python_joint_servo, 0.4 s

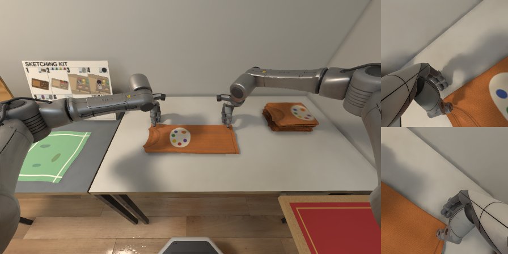R joints 82 52 -91 79 -98 58 -131, 674 -183 31, -31 0 -95, 95 0 -31, 39, tips 14 23 134, 25 78 135, 7 78 136, -11 79 131. L joints 66 50 -72 100 61 -74 66, 680 179 31, -31 0 -95, -95 1 31, 40, tips 14 -23 134, 25 -79 136, 7 -79 135, -11 -78 131. Torso joints 641. Base. Head 0 46. Camera 137 0 560, 69 0 -72, 0 -100 0
right.servo_j([1.428, 0.901, -1.581, 1.380, -1.712, 1.020, -2.290])
right.gripper.move(0.039)
right.move_thumb(0.014, 0.023, 0.134)
right.move_index(0.025, 0.078, 0.135)
right.move_middle(0.007, 0.078, 0.136)
right.move_ring(-0.011, 0.079, 0.131)
left.servo_j([1.158, 0.873, -1.264, 1.751, 1.067, -1.286, 1.158])
left.gripper.move(0.040)
left.move_thumb(0.014, -0.023, 0.134)
left.move_index(0.025, -0.079, 0.136)
left.move_middle(0.007, -0.079, 0.135)
left.move_ring(-0.011, -0.078, 0.131)
torso.move(0.641)
base.move(0.000, 0.000, 0.000)
head.move(0.001, 0.805)

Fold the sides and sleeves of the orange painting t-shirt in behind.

right.servo_j([1.433, 0.899, -1.577, 1.368, -1.703, 1.026, -2.303])
right.gripper.move(0.040)
left.servo_j([1.166, 0.870, -1.260, 1.737, 1.077, -1.288, 1.147])
left.gripper.move(0.041)
left.move_thumb(0.014, -0.022, 0.134)
left.move_middle(0.006, -0.079, 0.136)
left.move_ring(-0.011, -0.079, 0.131)
